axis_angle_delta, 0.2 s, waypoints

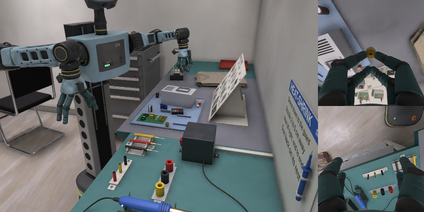R 379 -424 219, 0 0 -100, 0 100 0, 112, tips 19 -66 131, 19 66 131, -19 66 131, -19 -66 131. L 333 402 167, 14 -2 -99, 11 99 0, 12, tips 18 13 129, 19 -15 131, -19 -5 130, -19 5 130. Base. Camera 1098 -873 602, -55 72 -42, 80 60 -2

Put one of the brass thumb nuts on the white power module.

right position: 0.0 0.0 0.0
left position: -4.7 5.9 -0.3; rotation: 0.13 0.08 0.99 3.5; gripper: 0.0; thumb: 0.0 -2.7 -1.6; index: 0.0 4.2 -3.1; middle: 0.0 3.8 -3.3; ring: 0.0 -3.8 -3.3
base: 0.0 0.0 0.0
